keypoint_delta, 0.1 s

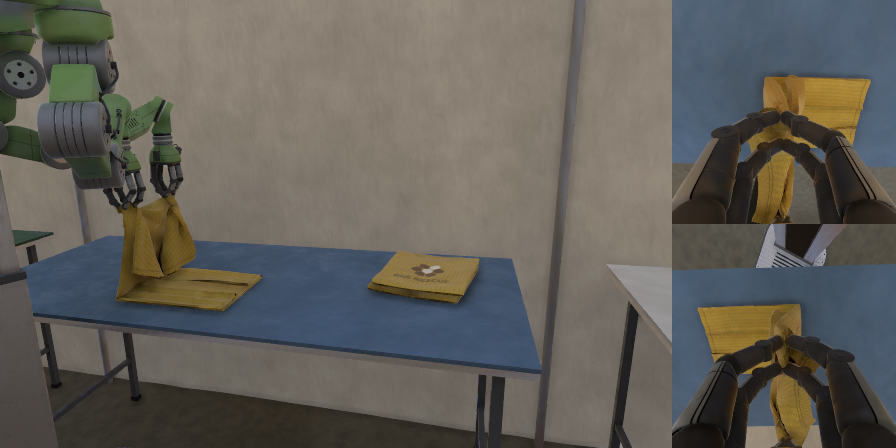R -593 261 1314, 0 100 0, -97 0 26, 1, tips 18 -7 145, 18 10 146, -18 5 147, -18 -11 147. L -540 262 1505, 0 100 0, 97 0 -26, 0, tips 18 3 147, 18 -12 146, -18 -5 148, -18 4 146. Base. Camera 548, -1 24 97, 100 2 0

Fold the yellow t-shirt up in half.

R509508494497499501505499499t500525484i500462475m500462472r500539474 L507506488501501500501501500t500473482i500538476m500541469r500464473 B500500500
